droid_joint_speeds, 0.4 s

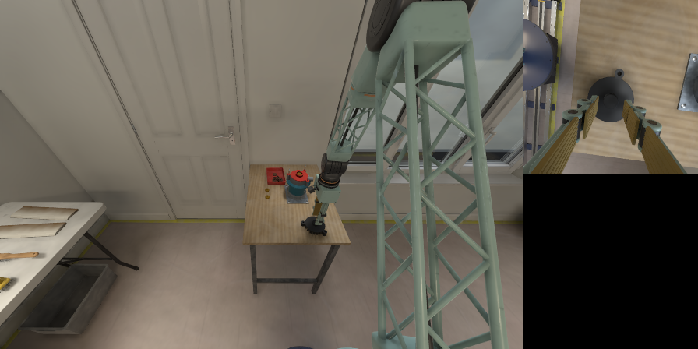R joints 8 42 123 0 16 -98, 659 -83 88, 0 0 -100, 100 0 0, 50. Torso joints 147. Base. Camera 67 210 830, 79 0 -61, 0 -100 0

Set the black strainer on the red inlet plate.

[0.00, 0.06, 0.00, 0.00, -0.06, 0.00, 0.72, 0.000, 0.000, 0.000, 0.000]
